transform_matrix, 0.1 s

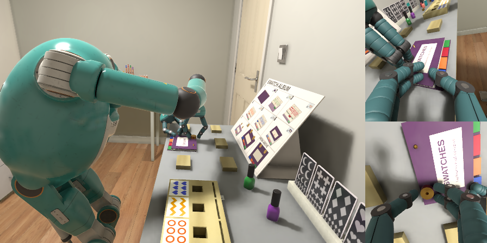R 475 65 31, -1 -2 -100, -94 35 0, 26, tips 0 -22 145, 12 21 147, -12 22 147. L 398 99 28, 27 -86 -43, -93 -11 -36, 7, tips 0 13 145, 12 -11 146, -12 -12 147. Base. Camera 294 -836 388, 13 94 -31, 99 -13 3
right matrix: -0.348 -0.937 -0.007 0.475 -0.937 0.348 -0.016 0.065 0.018 0.001 -1.000 0.031; gripper: 0.026; thumb: 0.000 -0.022 0.145; index: 0.012 0.021 0.147; middle: -0.012 0.022 0.147
left matrix: -0.269 -0.926 0.267 0.398 -0.493 -0.106 -0.863 0.099 0.827 -0.364 -0.428 0.028; gripper: 0.007; thumb: 0.000 0.013 0.145; index: 0.012 -0.011 0.146; middle: -0.012 -0.012 0.147
base: 0.000 0.000 0.000

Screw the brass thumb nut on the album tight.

right matrix: 0.128 -0.992 -0.006 0.477 -0.992 -0.128 -0.013 0.066 0.012 0.008 -1.000 0.031; gripper: 0.028; middle: -0.012 0.021 0.147
left matrix: -0.260 -0.929 0.262 0.398 -0.505 -0.101 -0.857 0.101 0.823 -0.355 -0.443 0.019; gripper: 0.011; thumb: 0.000 0.019 0.148; index: 0.012 -0.012 0.146; middle: -0.012 -0.007 0.145
